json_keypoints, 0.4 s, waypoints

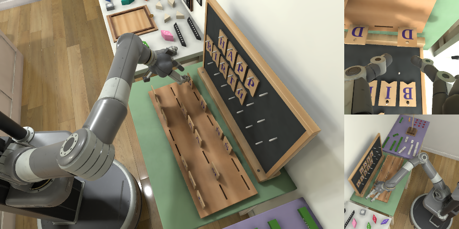R 614 401 140, 63 24 -74, -36 93 0, 38, tips 0 -32 176, 30 124 157, 0 30 178, -30 125 157. Base. Camera 630 -249 851, -7 53 -85, 100 0 -8
{"arm": {"points": [538.6, 372.4, 228.7, 624.6, 373.4, 140.0, 603.8, 428.0, 139.8], "thumb": [0.0, -32.1, 175.6], "index": [30.3, 124.5, 157.0], "middle": [0.0, 29.7, 177.9], "ring": [-30.3, 124.6, 157.1]}, "base": [0.0, 0.0, 0.000]}

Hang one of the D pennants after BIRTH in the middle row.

{"arm": {"points": [533.1, 388.1, 197.1, 618.6, 389.3, 108.0, 597.6, 444.0, 107.9], "thumb": [0.0, -32.2, 175.5], "index": [30.3, 124.6, 156.9], "middle": [0.0, 29.8, 177.9], "ring": [-30.3, 124.0, 156.9]}, "base": [0.3, 0.0, -0.001]}
